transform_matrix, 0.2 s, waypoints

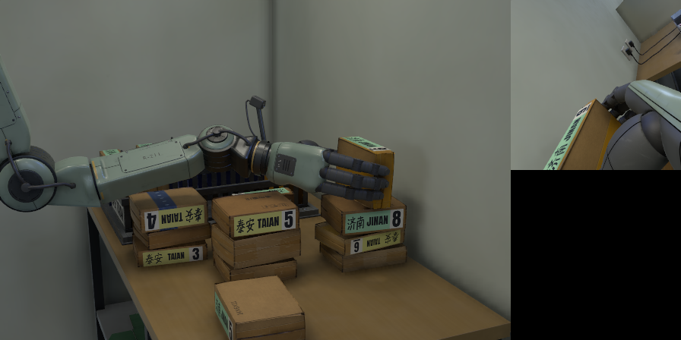R 726 -250 184, 97 -12 -20, -12 -99 1, 115, tips 19 -21 143, 27 136 142, 5 134 146, -17 133 142. Base. Camera -22 -1221 521, 46 84 -27, 88 -48 -1
matrix: 0.203 -0.119 0.972 0.726 -0.012 -0.993 -0.119 -0.250 0.979 0.013 -0.203 0.184; gripper: 0.115; thumb: 0.019 -0.021 0.143; index: 0.027 0.136 0.142; middle: 0.005 0.134 0.146; ring: -0.017 0.133 0.142
base: 0.000 0.000 0.000

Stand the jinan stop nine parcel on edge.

matrix: 0.204 -0.119 0.972 0.726 -0.011 -0.993 -0.119 -0.250 0.979 0.013 -0.203 0.185; thumb: 0.024 -0.026 0.139; index: 0.027 0.141 0.137; middle: 0.005 0.139 0.142; ring: -0.016 0.138 0.138
